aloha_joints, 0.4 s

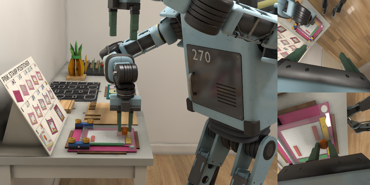R joints 64 45 -77 122 59 -91 14, 333 -176 868, 0 0 -100, -87 50 0, 27. L joints 112 0 -67 76 95 -114 79, 430 -43 1228, 0 0 -100, 0 100 0, 110. Torso joints 499. Base. Camera 978 879 1325, -54 -81 -25, -84 55 4
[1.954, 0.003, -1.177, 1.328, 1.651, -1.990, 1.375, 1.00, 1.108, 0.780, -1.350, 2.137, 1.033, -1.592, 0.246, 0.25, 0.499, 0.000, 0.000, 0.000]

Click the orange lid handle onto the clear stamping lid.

[1.956, 0.000, -1.178, 1.320, 1.650, -1.990, 1.369, 1.00, 1.088, 0.777, -1.362, 2.111, 1.007, -1.565, 0.232, 0.00, 0.498, 0.000, 0.000, 0.000]
